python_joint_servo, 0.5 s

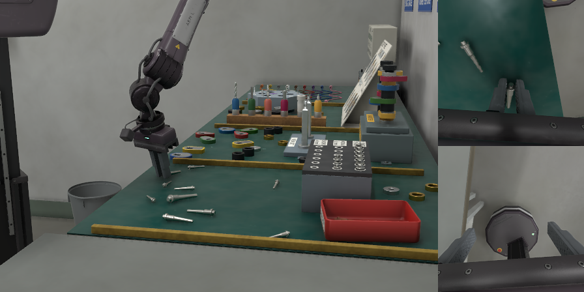R joints -8 1 -2 112 3 -104 24, 404 -215 1004, 0 0 -100, -41 -91 0, 110. L joints 20 87 -94 125 -31 -49 -141, 106 375 921, -8 24 -97, -95 -32 0, 13. Torso joints 946. Base. Camera 1348 -226 1311, -83 51 -23, 53 85 -1
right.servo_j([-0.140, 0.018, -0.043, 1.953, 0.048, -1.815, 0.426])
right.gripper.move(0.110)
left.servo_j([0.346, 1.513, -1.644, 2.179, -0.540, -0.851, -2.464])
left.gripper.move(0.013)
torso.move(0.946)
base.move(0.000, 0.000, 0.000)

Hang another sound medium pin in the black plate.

right.servo_j([-0.141, 0.018, -0.043, 1.955, 0.048, -1.815, 0.425])
left.servo_j([0.307, 1.612, -1.676, 2.246, -0.304, -0.849, -2.550])
left.gripper.move(0.000)
